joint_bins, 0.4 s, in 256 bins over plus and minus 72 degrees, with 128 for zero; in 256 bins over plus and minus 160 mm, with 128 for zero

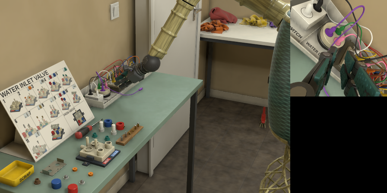R joints 118 7 16 95 31 35 109, 953 -172 87, 79 -11 -60, 24 -85 47, 20. Torso joints 687. Base. Camera -23 1583 906, 39 -82 -41, -90 -43 0

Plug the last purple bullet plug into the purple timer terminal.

134 103 97 122 157 78 100 46 129 128 128 128
